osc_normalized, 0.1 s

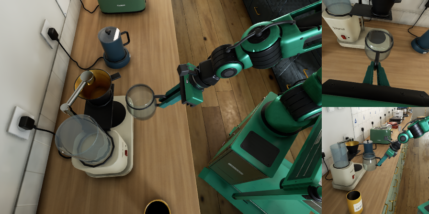R 656 320 109, 45 42 -79, 68 -73 0, 12. Camera 446 554 697, 31 -33 -89, -75 -66 -2

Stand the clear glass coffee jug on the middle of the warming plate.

[0.000, 0.000, 0.000, 0.000, 0.000, 0.000, 1.00]
